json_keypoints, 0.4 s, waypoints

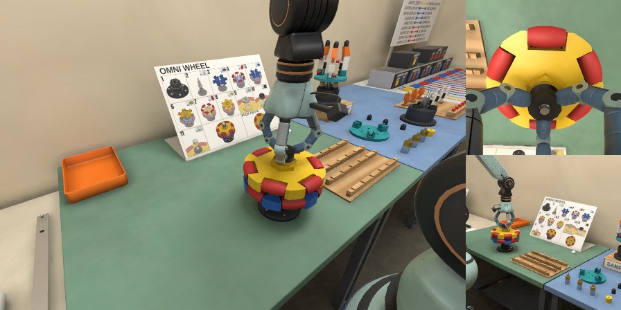R 247 -102 142, 2 -1 -100, 61 79 0, 31, tips 0 -24 131, 22 11 132, -19 11 132. Base. Camera 41 247 376, 61 -60 -51, -71 -71 -2
{"arm": {"points": [245.5, -100.8, 262.0, 231.9, -122.4, 142.0, 262.9, -82.1, 142.0], "thumb": [0.0, -23.5, 131.4], "index": [22.0, 11.2, 132.0], "middle": [-19.0, 11.0, 131.9]}, "base": [0.0, 0.0, 0.000]}

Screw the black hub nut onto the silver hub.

{"arm": {"points": [246.3, -101.6, 260.9, 227.4, -103.2, 141.0, 263.6, -103.5, 140.8], "thumb": [0.0, -10.6, 123.4], "index": [2.5, -1.5, 118.1], "middle": [-2.7, 4.5, 121.9]}}
